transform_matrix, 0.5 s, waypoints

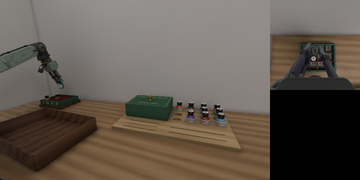R 859 394 174, 44 -1 -90, -1 -100 0, 22. Base. Camera 184 -497 293, 89 39 -23, 38 -92 -6
matrix: 0.900 -0.014 0.436 0.859 -0.012 -1.000 -0.009 0.394 0.436 0.003 -0.900 0.174; gripper: 0.022
base: 0.000 0.000 0.000

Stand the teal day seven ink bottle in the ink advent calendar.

matrix: 0.898 -0.022 0.439 0.863 -0.019 -1.000 -0.011 0.448 0.439 0.002 -0.898 0.150; gripper: 0.013
